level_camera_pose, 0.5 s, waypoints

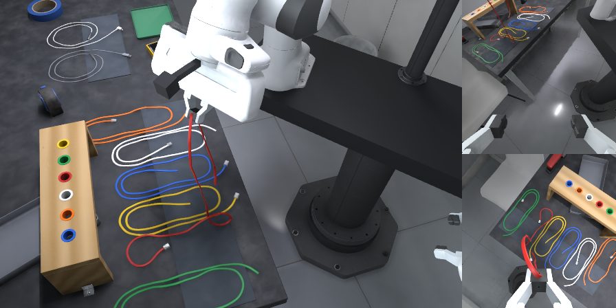R -56 484 461, -27 89 -36, -79 0 61, 0. L 395 645 319, -71 59 40, 60 19 78, 80. Camera 1579, 1 79 61, 100 -1 0
R486621365473589464421500561000 L599661330429559540560519578080

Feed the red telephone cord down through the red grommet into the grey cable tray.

R458611372479589460411499546000
